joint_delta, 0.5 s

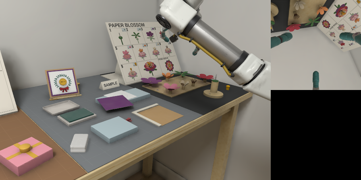R joints 5 -2 -21 117 -61 -98 20, 490 -321 232, 44 -75 -49, 72 -4 69, 114, tips 0 -63 200, 55 32 199, -55 32 199. Torso joints 455. Base. Camera 44 435 329, 63 -70 -33, -73 -68 4

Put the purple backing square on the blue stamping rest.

R544510438461630473086499t500500499i500500500m500500500
